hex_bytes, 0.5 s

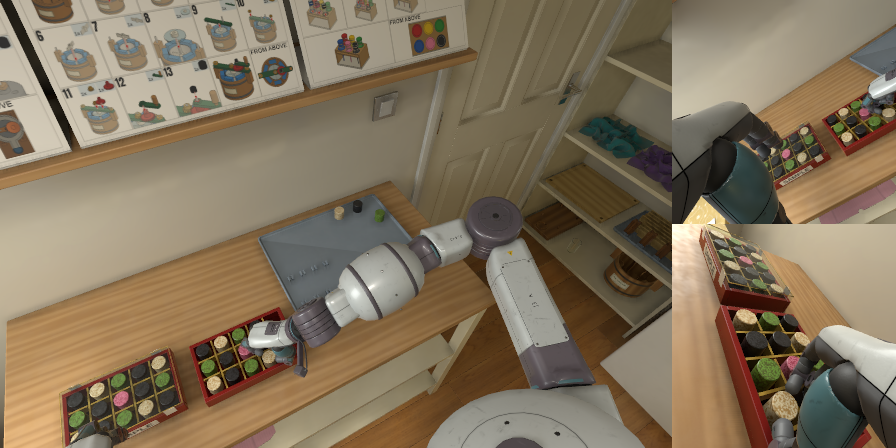R -156 986 411, -4 100 1, -96 -4 29, 19, tips 24 31 133, 25 85 135, 9 55 82. L -308 693 92, 1 100 1, 48 0 -88, 119, tips 21 14 152, 30 -130 154, 6 -130 154. Base. Camera 1024, 1 75 66, 100 -1 0

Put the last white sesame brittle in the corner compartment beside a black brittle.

60E7FE667800800800C227FF7CC8007F38427F18007FA878800800800800800800000800800800800800800800800800800800800
